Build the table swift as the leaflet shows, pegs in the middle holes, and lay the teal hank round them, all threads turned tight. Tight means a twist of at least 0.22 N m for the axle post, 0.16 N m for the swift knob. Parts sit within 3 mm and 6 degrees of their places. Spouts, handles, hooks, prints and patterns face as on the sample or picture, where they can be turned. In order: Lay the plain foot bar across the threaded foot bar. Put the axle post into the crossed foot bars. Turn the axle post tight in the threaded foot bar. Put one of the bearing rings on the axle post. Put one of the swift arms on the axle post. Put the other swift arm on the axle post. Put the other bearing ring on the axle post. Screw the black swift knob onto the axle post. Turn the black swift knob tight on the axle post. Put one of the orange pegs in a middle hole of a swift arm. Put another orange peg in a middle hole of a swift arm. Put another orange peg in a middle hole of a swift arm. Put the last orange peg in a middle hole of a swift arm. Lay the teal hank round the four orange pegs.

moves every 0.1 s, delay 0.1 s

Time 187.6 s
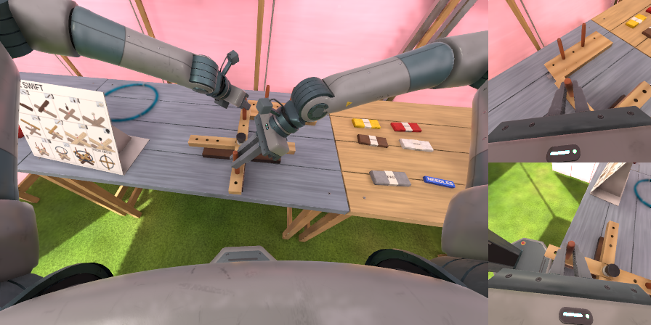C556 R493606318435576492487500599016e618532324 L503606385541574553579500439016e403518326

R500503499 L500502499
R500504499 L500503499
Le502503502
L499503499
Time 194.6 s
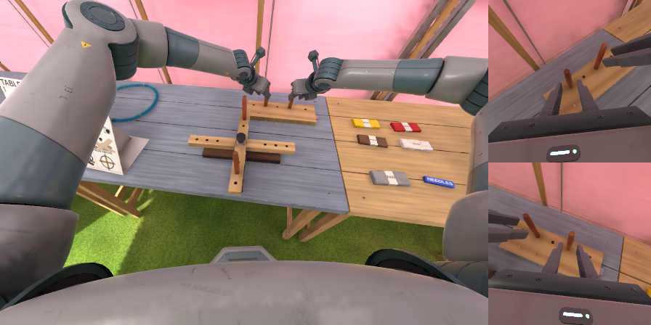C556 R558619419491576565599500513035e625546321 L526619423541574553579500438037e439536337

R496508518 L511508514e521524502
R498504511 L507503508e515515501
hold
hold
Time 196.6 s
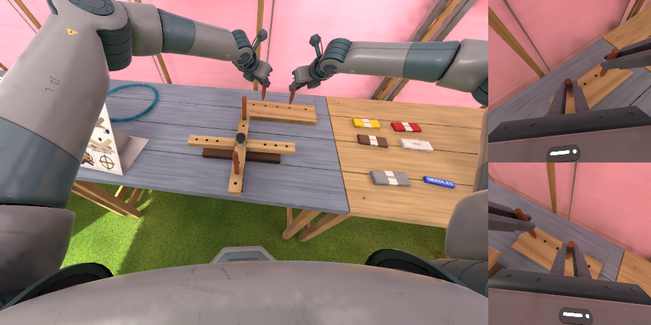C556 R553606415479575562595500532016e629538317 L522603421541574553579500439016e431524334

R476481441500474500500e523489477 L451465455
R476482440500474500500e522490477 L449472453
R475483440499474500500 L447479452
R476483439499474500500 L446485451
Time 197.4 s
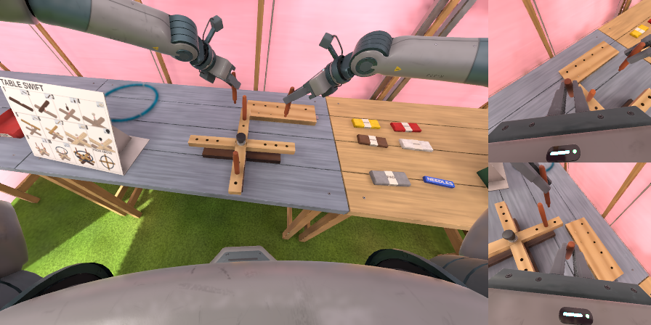C556 R539595377449575541562499579016e643533302 L489590392541574553579500439016e393506317

R480494447499477500500 L445501449e436514464
R484504456499480500500 L445501450
R489513470499485500500 L445503451
R494517484 L447505453
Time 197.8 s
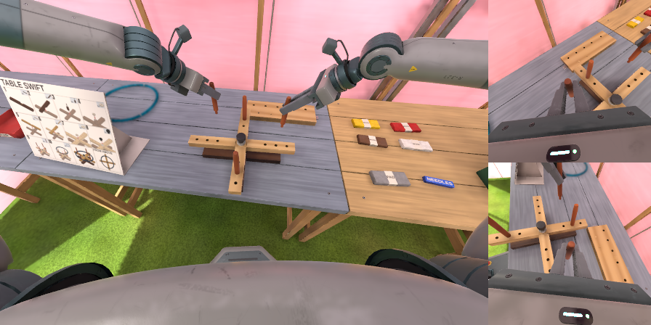C556 R533595363441576528542500591016e646535300 L471590377541574553579500439016e373510304

R497514492 L454511458e450529460
Re499502502 L463516466
R499502498500499500500 L476521478
L487521488
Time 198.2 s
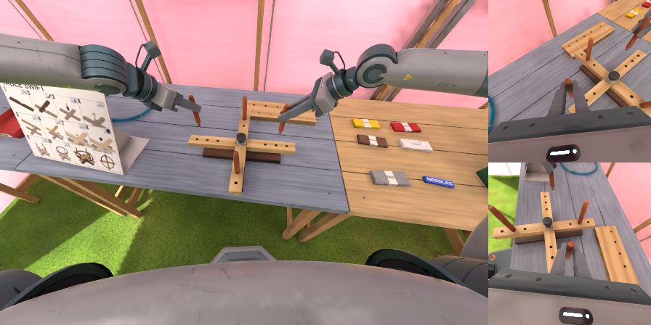C556 R533598361440576525539500592016e646536300 L459595365541574553579500438016e359519292

L495515495
hold
hold
R501499499
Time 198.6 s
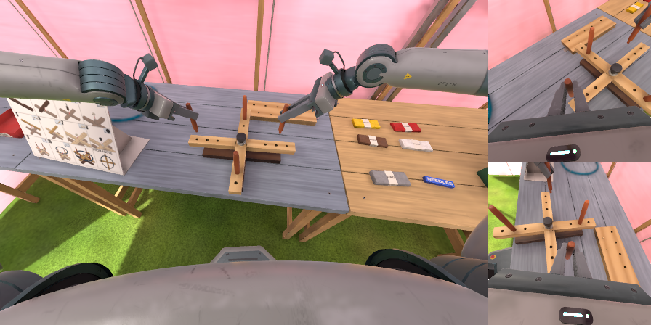C556 R533598361440576525538500592016e646536300 L457598364541574553579500438016e357522292

hold
hold
hold
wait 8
R498500492 L506500495
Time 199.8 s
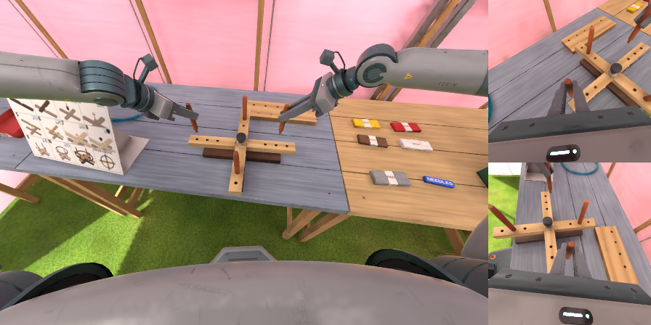C556 R533598361440576525538500592016e646536300 L457599364541574553579500438016e357522292

R495500486 L512500491
R493500479 L518500487
R491500477 L520500485
R491500476 L520500485e511501514
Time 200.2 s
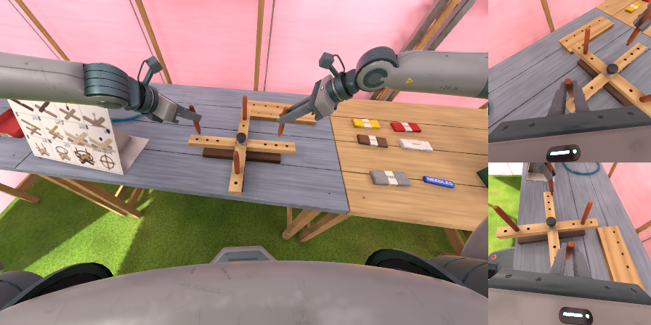C556 R531599357440576525538500592016e646536299 L461599362541574553579500438016e358522294

R492501479 L517501486e509500512
R494502483 L514501489e509501511
R495502486 L511501491e507502509
R496503490 L507502494e506504507
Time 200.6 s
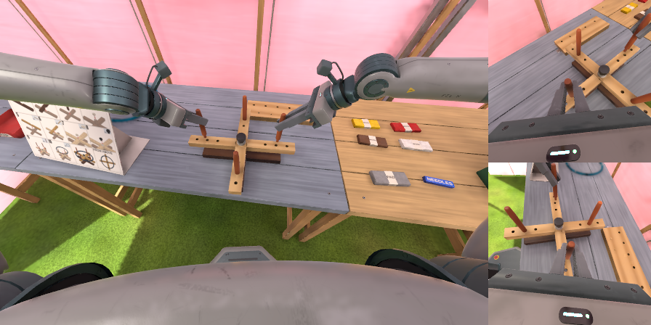C556 R529599350440576525538500592016e647536299 L467600358541574553579500438016e362523298

R498503494 L504503496e504503505
R499505497 L502505497e502504504
R499506498 L501506498e503505504
R499509499 L500509499e502508504
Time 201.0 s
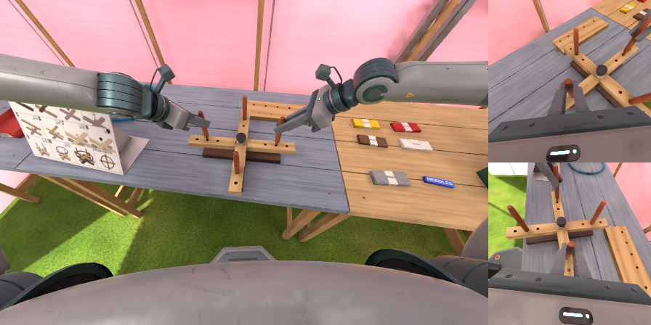C556 R528601349440576525538500592016e646537299 L468601357541574553579500438016e363524299

R499510499 L500510499e501509504
R500510499 L500510499e501509504
R500509499 L500509499e501508503
L500509499e502507503
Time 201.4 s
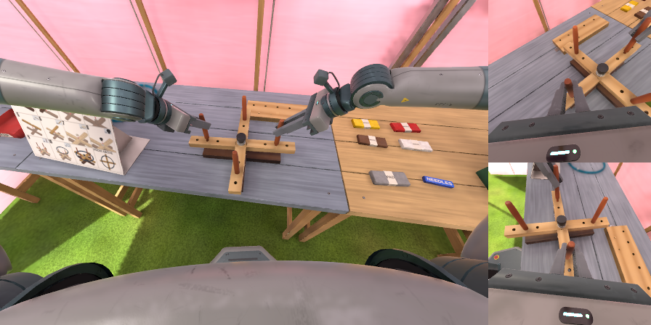C556 R528604349439575525538500592016e647538300 L468603357541574554579501438016e363526301

hold
hold
hold
R500505499 L500505499
R500508499 L500508499
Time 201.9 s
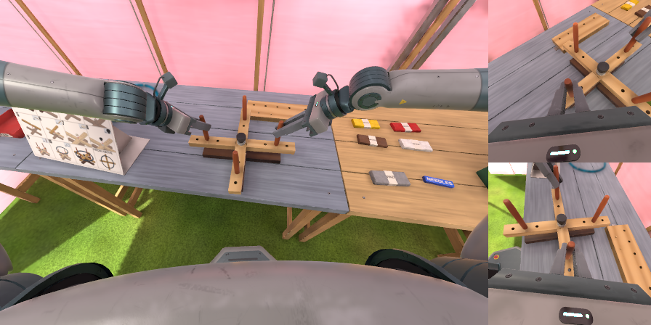C556 R528605349439576525538500592016e646539300 L468605357541574553579500438016e363527301

R500511499 L500511499
R500512499 L500512499
hold
R500508500 L500508499
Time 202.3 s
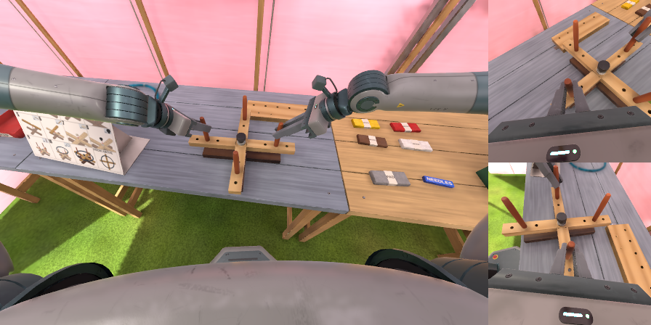C556 R528606349439575525538500592016e646540300 L468606357541574553579501438016e362529301

R500508500
hold
hold
R500505500e499498502 L501506500
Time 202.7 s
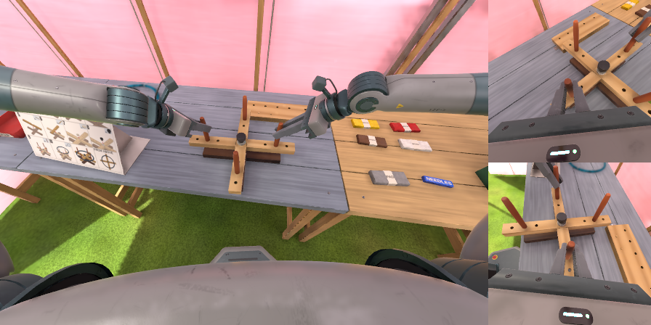C556 R528607350439575526538500592016e646540301 L468606358541573554579501438016e362529302

R500502500e497497503 L501503500
R500500500e498496502 L500500500
R500498500 L500498499
R500497499 L500497499
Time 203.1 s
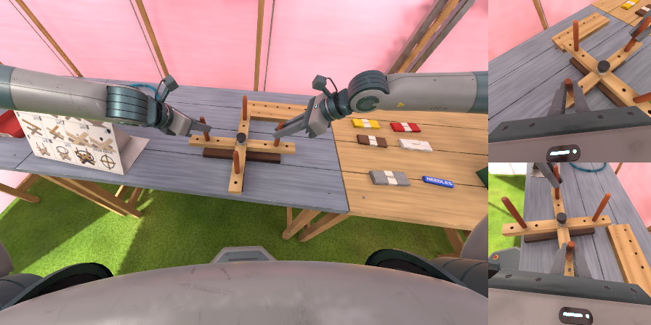C556 R528606349439575525538500592016e646539300 L468606357541574553579500438016e362528301

hold
hold
hold
R500501499 L500500498
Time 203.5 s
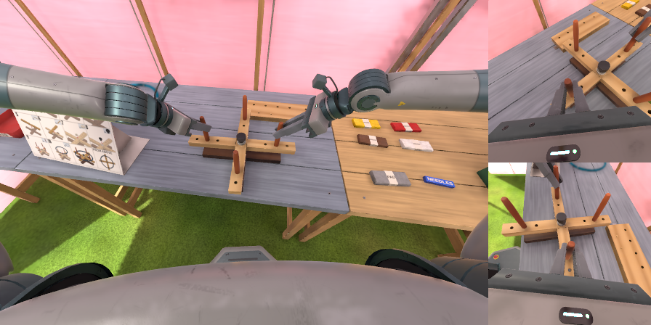C556 R528606349439576525538500592016e646538300 L468606357541574553579500438016e362528300

R500504499 L500503498
L500504499
R500503499
hold
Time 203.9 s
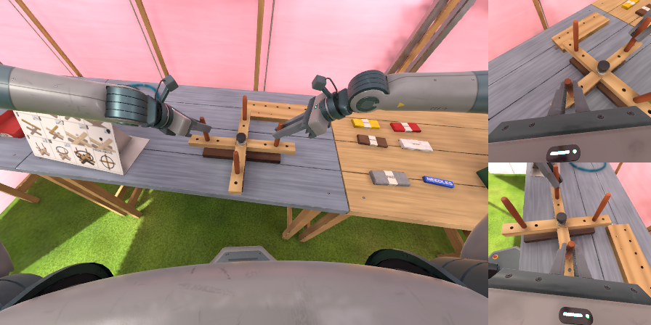C556 R528606349439575525538500592016e646539300 L468606357541574553579500438016e362529301

hold
R500503499500500500522 L500503499500499500521
hold
hold
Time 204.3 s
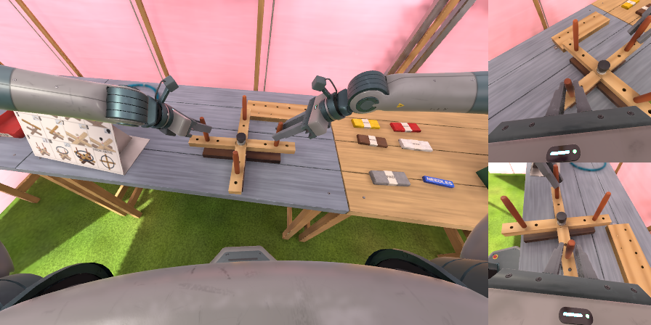C556 R528607349439575525538500592038e646539300 L468607357541574553579500439035e362529301

L500499499500500500500
hold
hold
hold
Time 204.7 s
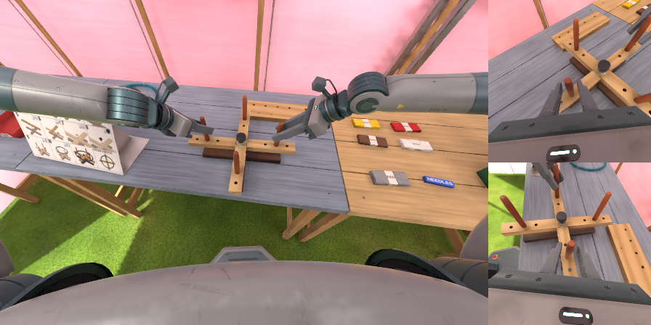C556 R528607349439575525538500592038e646539300 L468607357541574553579500439037e362530301

hold
R506494496 L495493493e496493494
R514488493 L490487486e490490486
R522480489 L485480480e485487478
R526475488 L480479479e481487472
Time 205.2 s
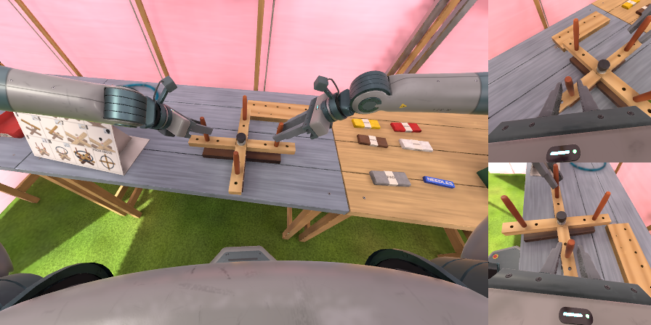C556 R531605348439575525538500592038e649539295 L466605354541574553579500439037e360527297

R522468489 L473480489
R516463494 L466483500
R508463505 L461489509
R503468518 L460493510
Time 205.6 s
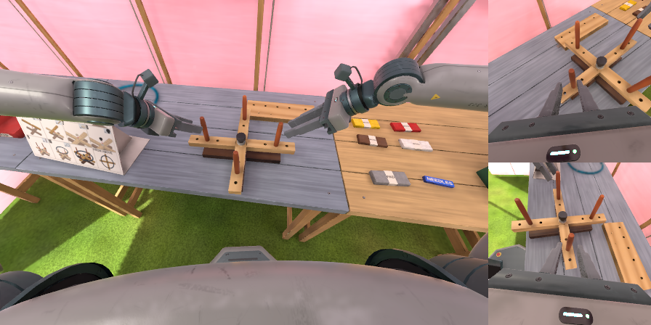C556 R538595346439575526538499592038e653536288 L457599352541574553579500439037e352524286

R500479530e490488514 L466494500e477512466
R499488537 L475492489e482511470
R500495534 L486487490
R500497527 L496481500
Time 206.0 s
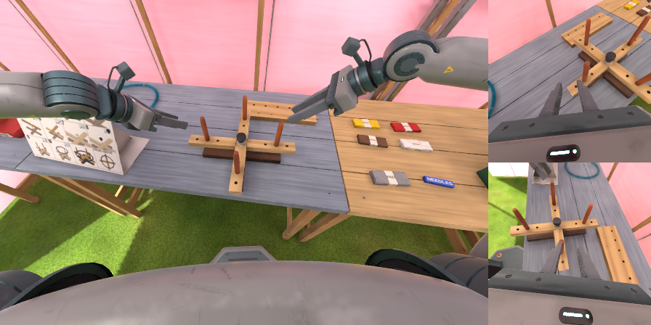C556 R538589353439575525538500592038e651533291 L448597353541574553579500439037e347527278

R501499516 L508474518
R501499508 L517469531
L529464532e528468534
L537460525e532464535
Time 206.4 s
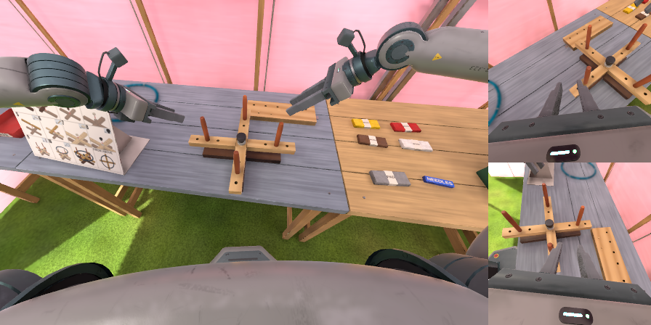C556 R538588361439575525538500592038e649533295 L449589358541574553579500439037e351521281

L540458515e532464530
L536461507e529469524
L527469506e522477517
L518477506e516484512
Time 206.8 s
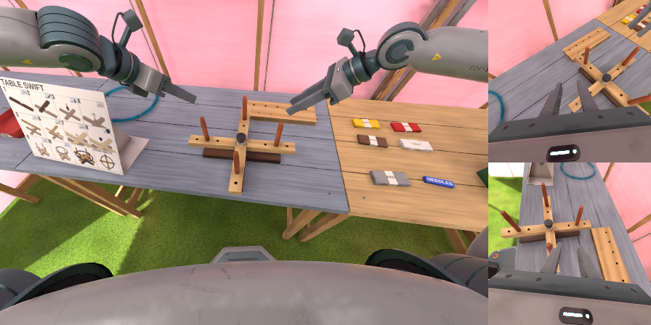C556 R538588361439575525538500592038e649532295 L461576363541574553579500439037e360510289

L510486505e509491507
hold
L501497500
hold
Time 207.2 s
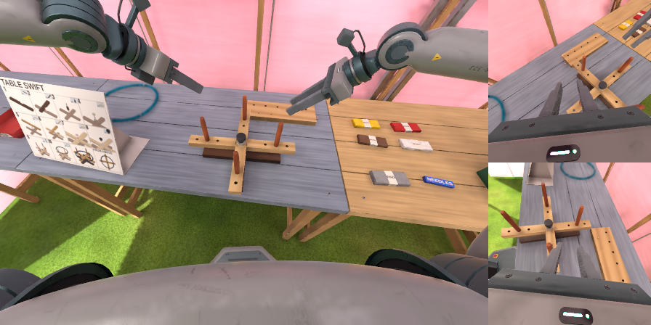C556 R538588361439575525538500592038e649533295 L465572365541574553579500439037e362508291

hold
hold
B500501500
B502506500
B504513500
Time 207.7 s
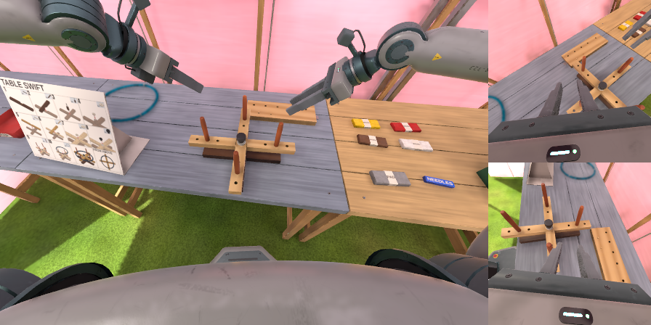C556 R538588361439575525538500592038e648533295 L465572365541574553579500439037e362508291

B506520500
B507526500
B509532500
B511538500
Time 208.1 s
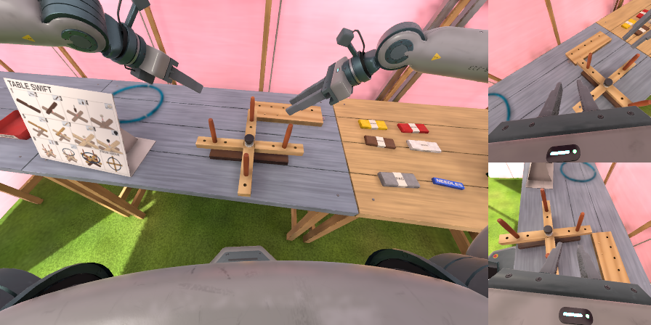C556 R538588361439575525538500592038e648533295 L464572365541574553579500439037e362508291

B513544500
B514549500
B516554500
R498499499 B517558500
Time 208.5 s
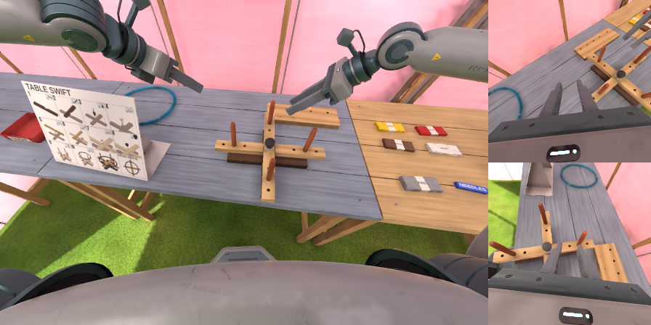C556 R538588361439575525538500592038e651533294 L464572365541574553579500439037e364508290

B518561499
B519564500
B520567500
B520570500
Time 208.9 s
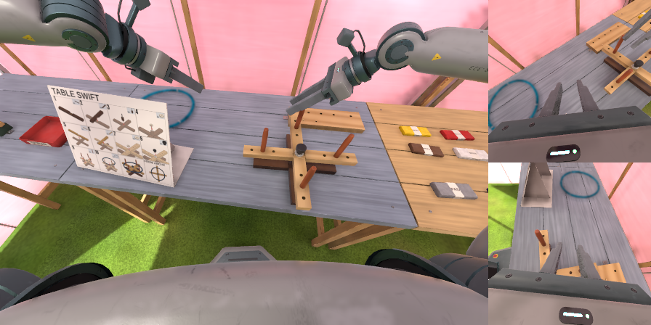C556 R538588361439575525538500592038e648533295 L465572365541574553579500439037e362508291

B520571500
B521571500
B521571500
B520571500
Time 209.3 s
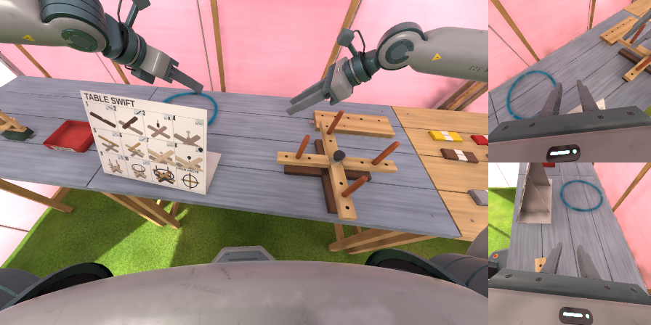C556 R538588361439575525538500592038e649533295 L465572365541574553579500439037e362508291

B520570500
B520567500
B519565500
B518562500
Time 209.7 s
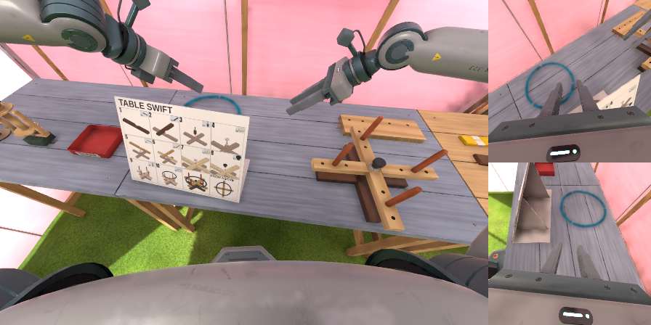C556 R538588361439575525538500592038e649533295 L465572365541574553579500439037e363508291

B517558500
B515553500
B514549500
B513544500
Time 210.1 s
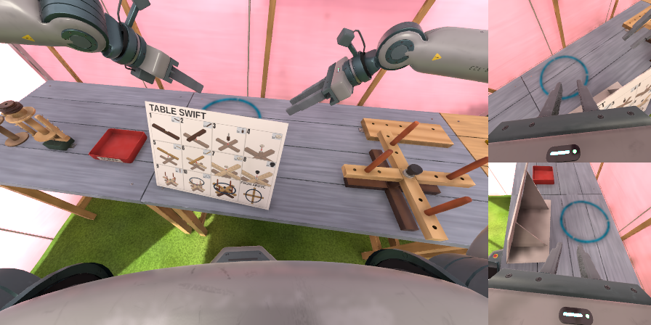C556 R538588360440576525538500592038e649532295 L465572365541574553579500439037e363508291

B511538500
B509532500
B508526500
B506520500
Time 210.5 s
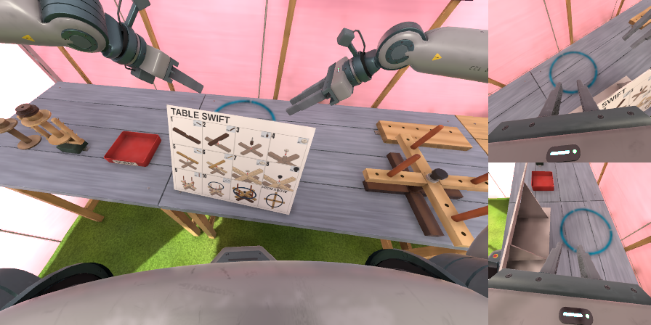C556 R538588360440576525538500592038e650532295 L465572365541574553579500439037e363508291

B504513500
B502506499
hold
hold
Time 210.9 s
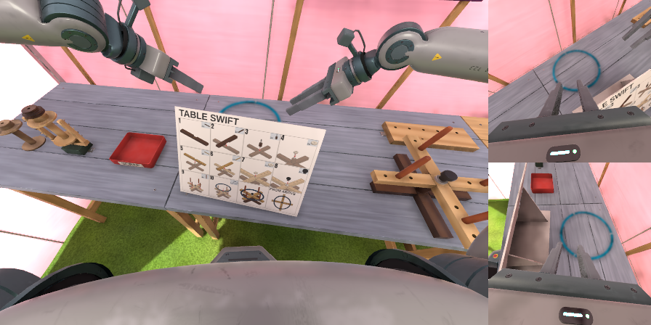C556 R538588360440576525538500592038e649532295 L465572365541574553579500439037e363508291

hold
hold
hold
R499502502500504499496 L500506506499499500496
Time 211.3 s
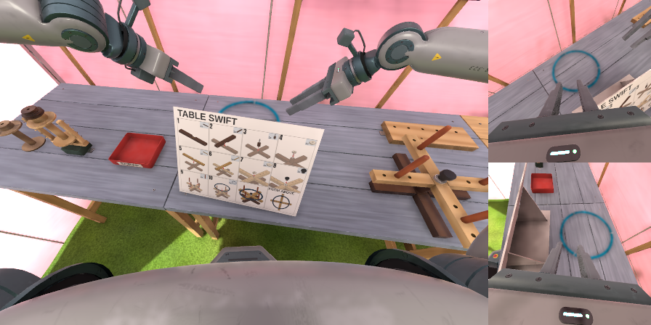C556 R538588361439575525538500592038e649533295 L465572365541574553579500439037e362508291

R500506506500508499500 L501513515499498501500
R500511511499514498500 L503524527498496502500
R500514515499519498500 L504533537497495502500e523510532
R500516517499522498500 L504539544496494503500e528512537
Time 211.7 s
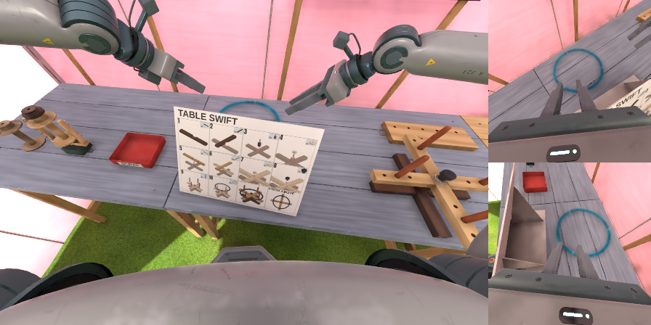C556 R538591364444577532550500587034e647532297 L465578372538576553581500442033e366510297

R500517518499524498500 L504542547496494503500e532515539
R500518518498525498500 L504543548496494503500e534517539
R500519518498525498500 L504544549497493503500e535519538
R501518519498525498500 L504544550497493503500
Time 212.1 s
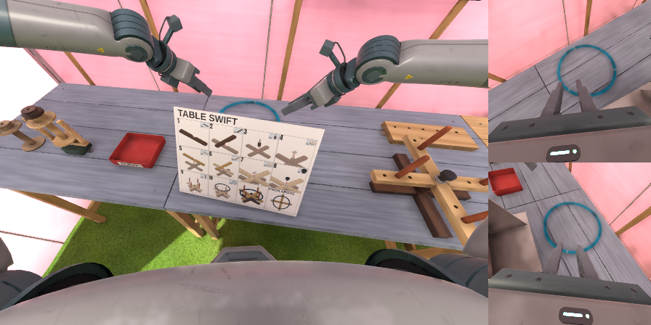C556 R538597370457579544571500571034e643531302 L467592388532580551585500447033e376514309

R501518519498525498500 L504544550496493503500
R501518518498525498500 L505544550496493502500
R501519517498526499500e474506528 L505544549496493502500
R501518517498526499500e472505528 L504545548496493502500
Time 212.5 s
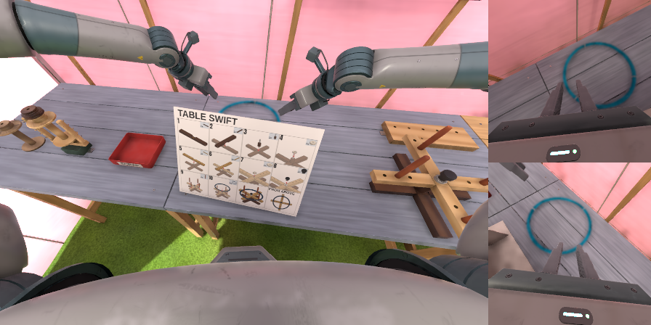C556 R539604376472581552588500548034e636533311 L468607404526583549589500454033e388523320

R502519517498526499500e470505528 L504545545496493502500
R501518516497525499500 L503544536497494502500
R501518516497525499500 L502541526498495502500
R501518515497525499500 L501534515499496501500e522525513
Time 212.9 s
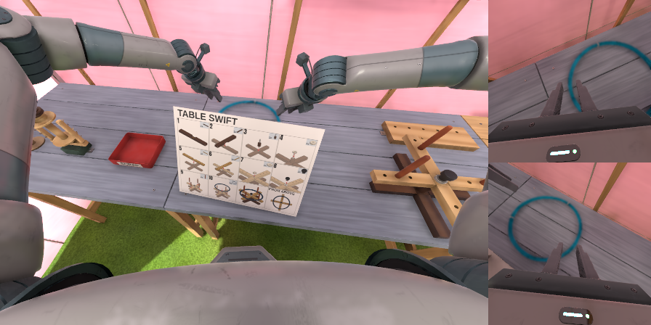C556 R539610382488583555598500522034e626534319 L470622417521586546592500460033e400533328

R501518515498525499500 L500526507e515516508
R501519514498525500500 L499515502e509510505
R501520513497525500500 L499507499e505506503
R501521511497525500500 Le503504502
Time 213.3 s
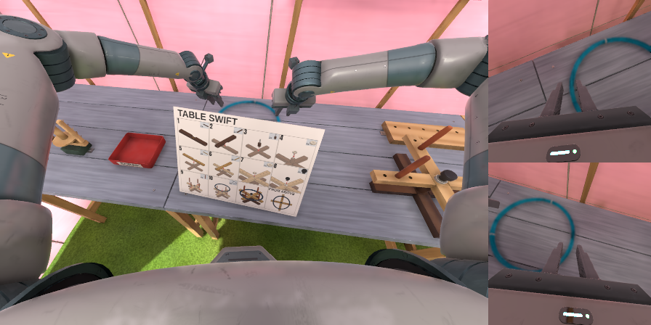C556 R540617387503585553600500494034e616537326 L470629419519587546592500462033e403536330

R501521509497524500500
R502521505498522500500
R502520502498520500500
R502518500499514500500
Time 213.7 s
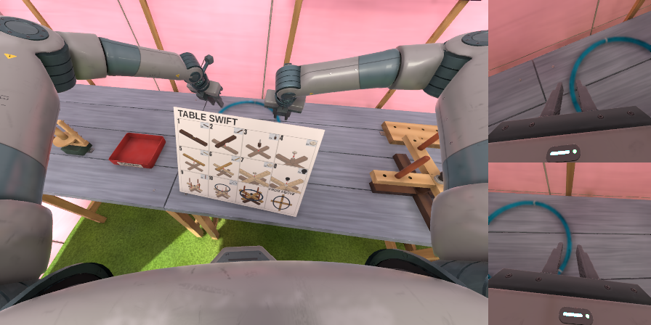C556 R540624389516586548595500469034e608542331 L470629419519586546592500462033e403537330

R501517500
R501512499
R500507499500501500500
hold
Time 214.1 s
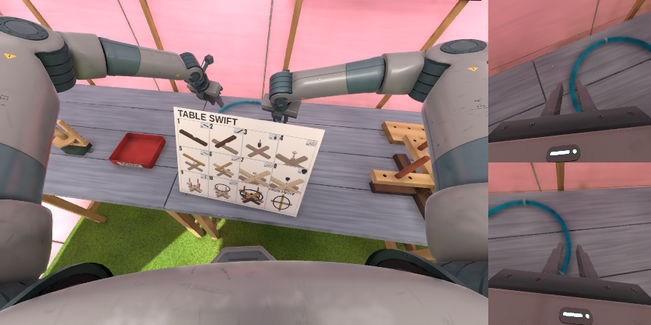C556 R541629389519587546593500462034e605546333 L470629419519586546592500462033e403536330

L500499499
hold
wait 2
R501508499 L501508499
R502517499 L502517499
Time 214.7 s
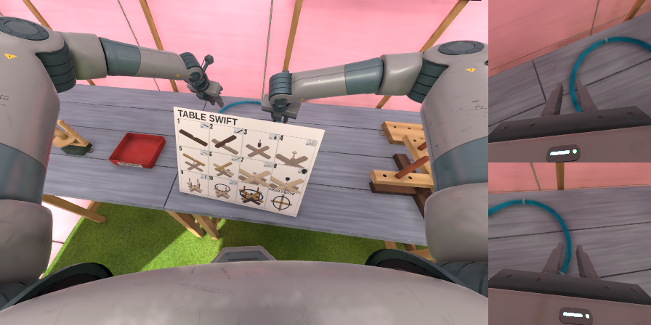C556 R541629389519587546592500462034e605546333 L470629419519586546592500462033e403537330

R503525499e498514501 L502525499
R502527500 L502527499
R501525499 L501525499
R500520499 L500520498
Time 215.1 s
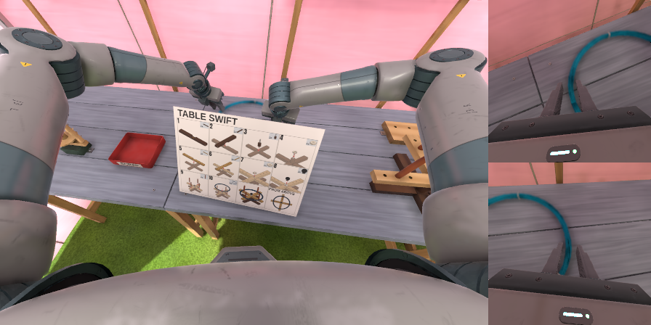C556 R541637389519587546592500462034e604550333 L470638419519587546592500462033e405542331

R500513499 L500512498
L500506498
hold
hold
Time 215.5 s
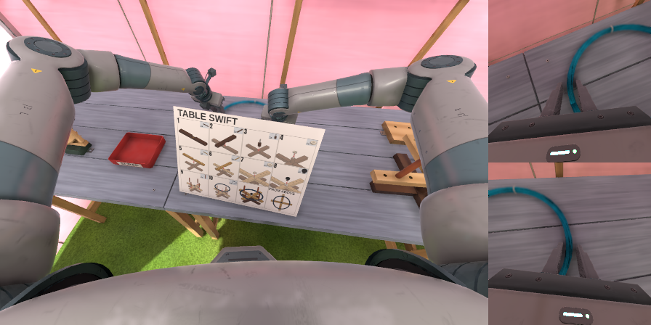C556 R541641389519587546592500462034e604552333 L470641419519586546592500462033e405544331

R500499499500500501497 L500499499500500500497
R500499499500500501496 L500499499500500500496
R500499499500500500497
hold
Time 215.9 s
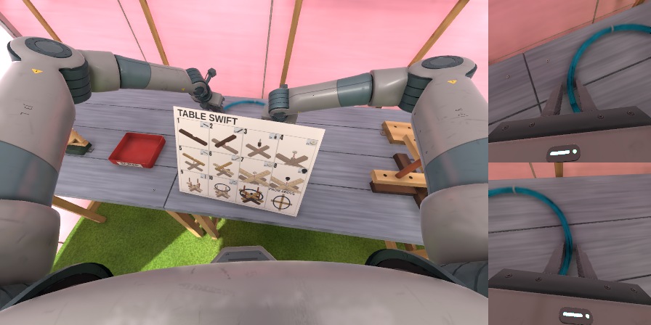C556 R541641389519587546592500462028e604552333 L470641419519587546592500462033e405544331

R499498499501500500497
L499499499500500500497
R500498499500500500497
R500499499500500500500 L500498499500500500497
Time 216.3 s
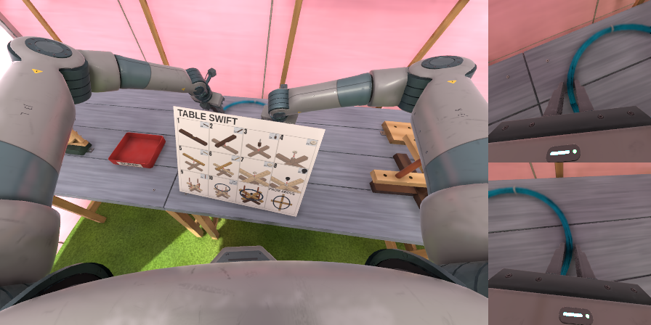C556 R541641389519587546592500462022e604552333 L470641419519587546592500462026e405544331

R500499499500500500497
L500499498500500500497
R500499499500500500497
L500499498500500500497
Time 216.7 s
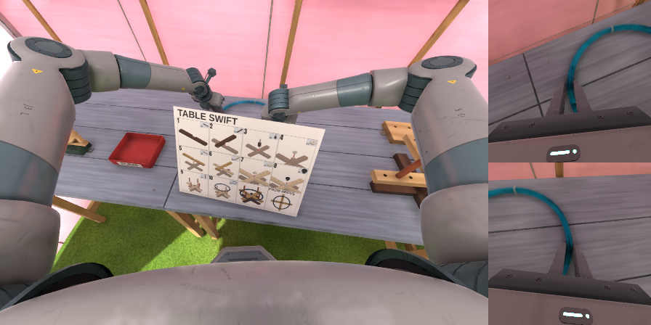C556 R541641389519587546592500462017e604553333 L471641419519587546592500462021e406544331

R501499499500500500497 L499499499
L498499499500500501497
hold
hold
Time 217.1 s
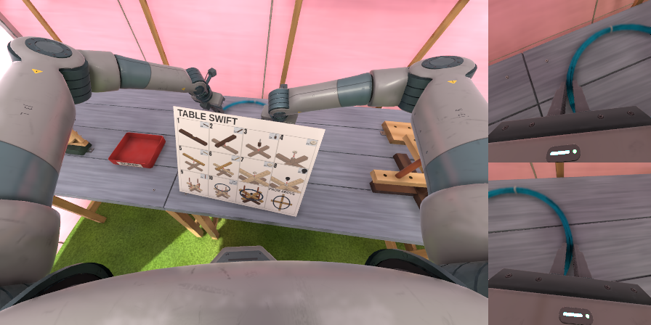C556 R541641390518587546593501462016e604553333 L471641419520587546592500461016e406544331

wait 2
R501489499 L498489500
R501479499 L498478500
R501465499 L498464500
R501455498 L498455499
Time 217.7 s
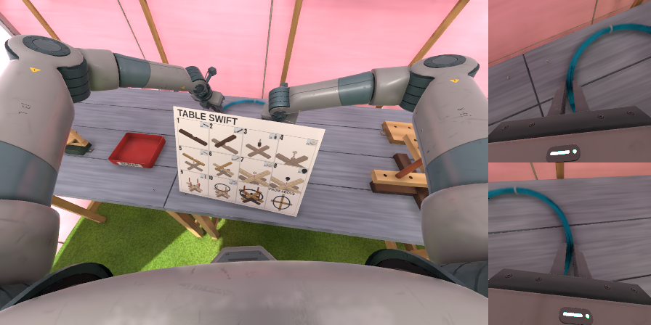C556 R541637390518587546593501462016e605550333 L471637419519587546592500461016e405541330

R502445498e503466498 L498445499e496469495
R502437498e502462497 L498437499
R502432498e503457495 L499432499
R502430498 L498430499
